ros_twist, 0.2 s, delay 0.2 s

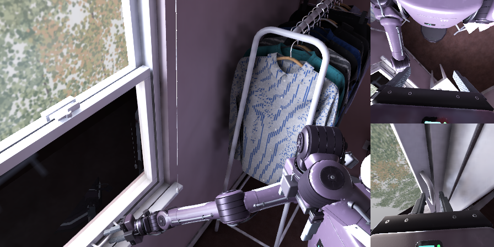R 789 -356 908, 92 -8 -38, -33 33 -88, 34. L 308 -6 1454, 0 0 -100, 0 100 0, 110. Camera 633 380 2074, -14 -75 -64, -98 17 1

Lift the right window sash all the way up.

right_twist: {linear: {x: 0.001, y: 0.001, z: -0.005}, angular: {x: 0.00, y: 0.00, z: 0.00}}
right_gripper: {position: 0.034}
left_twist: {linear: {x: 0.000, y: 0.002, z: 0.000}, angular: {x: 0.00, y: 0.00, z: 0.00}}
left_gripper: {position: 0.110}
